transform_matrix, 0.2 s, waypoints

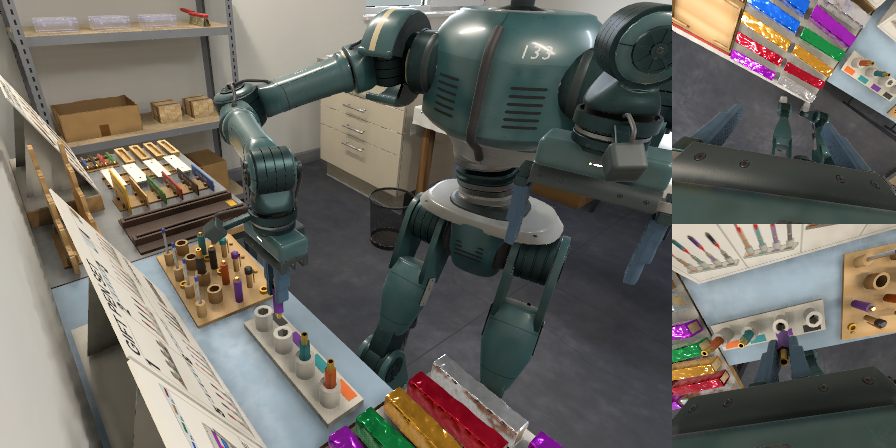R 457 -165 914, 0 0 -100, -26 -96 0, 15. L 371 200 1101, 0 0 -100, 0 -100 0, 110. Base. Camera 837 224 1355, -70 -51 -51, -60 80 2
right matrix: 0.965 -0.264 0.004 0.457 -0.264 -0.965 0.002 -0.165 0.003 -0.003 -1.000 0.914; gripper: 0.015
left matrix: 1.000 0.002 0.001 0.371 0.002 -1.000 0.000 0.200 0.001 0.000 -1.000 1.101; gripper: 0.110
base: 0.000 0.000 0.000

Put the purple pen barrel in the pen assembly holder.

right matrix: 0.965 -0.264 0.006 0.458 -0.264 -0.965 0.004 -0.158 0.005 -0.005 -1.000 0.905; gripper: 0.000
left matrix: 1.000 0.002 0.000 0.371 0.002 -1.000 0.000 0.200 0.000 0.000 -1.000 1.101
